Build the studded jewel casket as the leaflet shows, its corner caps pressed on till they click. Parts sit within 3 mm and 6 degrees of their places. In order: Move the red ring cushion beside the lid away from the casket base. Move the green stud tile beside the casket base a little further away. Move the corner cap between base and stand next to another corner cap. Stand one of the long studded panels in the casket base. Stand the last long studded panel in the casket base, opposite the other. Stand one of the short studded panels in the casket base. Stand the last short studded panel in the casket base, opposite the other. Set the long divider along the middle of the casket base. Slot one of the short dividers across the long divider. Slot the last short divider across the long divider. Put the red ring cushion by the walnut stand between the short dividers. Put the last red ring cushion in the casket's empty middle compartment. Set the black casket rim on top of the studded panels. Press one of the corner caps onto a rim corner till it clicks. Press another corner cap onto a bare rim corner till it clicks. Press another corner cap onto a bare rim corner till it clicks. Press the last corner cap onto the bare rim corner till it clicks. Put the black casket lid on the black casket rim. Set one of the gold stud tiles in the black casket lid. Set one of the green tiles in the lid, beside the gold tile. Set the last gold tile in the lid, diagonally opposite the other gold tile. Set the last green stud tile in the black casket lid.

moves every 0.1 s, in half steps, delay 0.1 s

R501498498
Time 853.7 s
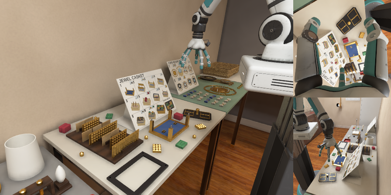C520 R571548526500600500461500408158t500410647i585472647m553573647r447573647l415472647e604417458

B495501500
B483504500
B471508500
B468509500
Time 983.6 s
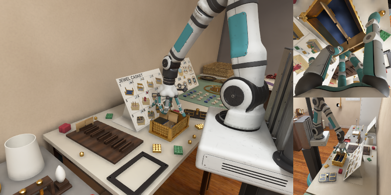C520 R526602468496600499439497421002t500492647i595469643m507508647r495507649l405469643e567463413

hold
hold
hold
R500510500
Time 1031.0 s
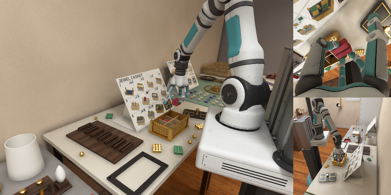C520 R545594491500600501580500441037t500473646i594470644m515522646r485522646l410471645e571464419

R483484386497504501500
R483498390497504501500
R486528413
R491552445500502500500r505487494l501500500
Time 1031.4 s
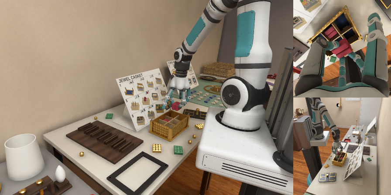C520 R542594469500600500579500438037t500473646i594470644m515522646r485522646l410471645e575460404

R496552475
R499538493
R501518498
hold
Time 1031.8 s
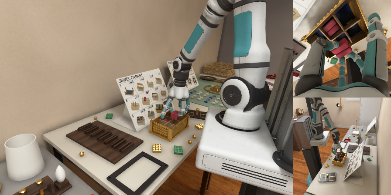C520 R541603465500600500578500438037t500473646i594470644m515522646r484522646l412471645e572461409

hold
hold
R502500501
hold
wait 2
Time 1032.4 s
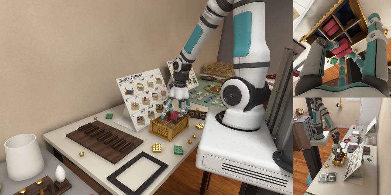C520 R541603465500600501578500438037t500473646i594470644m515522646r484522646l411471645e572461409

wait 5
R501500503
Rm495486493r505487494
hold
hold
R500500500
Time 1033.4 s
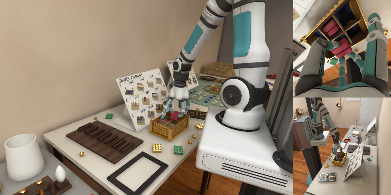C520 R541603466500600501578500438037t500473646i594470644m515521646r484521646l411471645e572461409

R500504500
R500510500
R500514500
R503518499
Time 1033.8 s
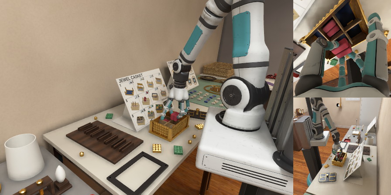C520 R541605466500600501578500438037t500473646i594470644m515521646r484521646l411471645e571462411

R503518499
R500518500
R500516500
hold
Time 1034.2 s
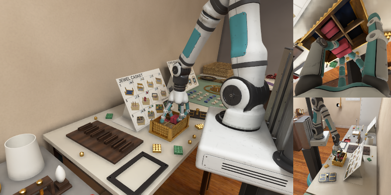C520 R541609466500600500578500438037t500473646i594470644m515521646r484521646l411471645e569463414

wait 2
R501500498t500509496m498493497r502493497
Rt500499500m500499500r500499500
R502500501m500501500r500501500
Rm501501500r499501500
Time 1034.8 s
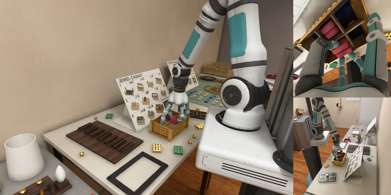C520 R541609466500600501578500438039t500471647i594470644m515522646r484522646l411471645e569463415

Rt500500499r499501500
Ri501500499m501501500r499501500l498499499
Rt500496500i502499499m504504500r497504500l497499499
Rt500491500i510496493m506507500r495507500l487496493
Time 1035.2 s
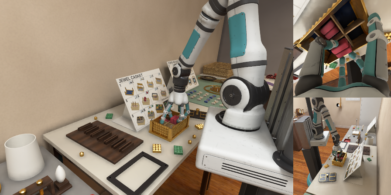C520 R541609466500600501578500438043t500470646i594470643m516524646r483524646l411471645e569463415

Rt500490500i511496492m506508500r494508500l484495491
Rt500494500i510497493l485495490
Ri510497492l489497491
Ri508498493l496499496
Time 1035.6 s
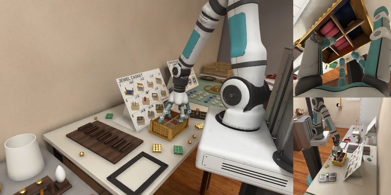C520 R541609466500600501578500438062t500460646i606465635m522531646r477531646l394465635e569463415

Rl496499496
hold
Ri502499498
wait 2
R501484498499498502500i504499496
R496468495499492502500t500498500m502502500r498502500
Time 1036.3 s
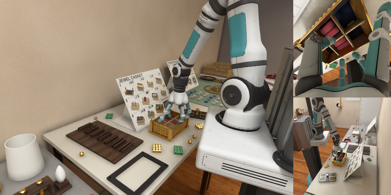C520 R541608466500600500579500439063t500460646i608465633m523532646r477532646l394466635e570463414

R478458481500472500500t500494500m504505500r496505500
R460458464500446500500t500491500m506507500r495507500
R447474451500424500500t500490500m506509500r494509500
R441492445500414500500t500489500i506498494m507509500r494509500
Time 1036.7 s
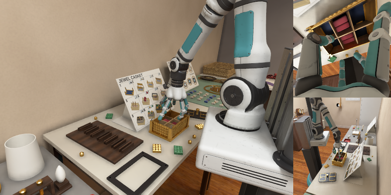C520 R534601459500600500595500470081t500451646i608465633m528539646r472539646l394466635e572461405

R438502443500410500500t500489500m507510500r493509500
R436504442497410501500t500489500i504498496m507509500r493509500
R440504440497410501500t500489500i504498496m507509500r493510500
R445502438499410502500t500489500m507509500r493510500
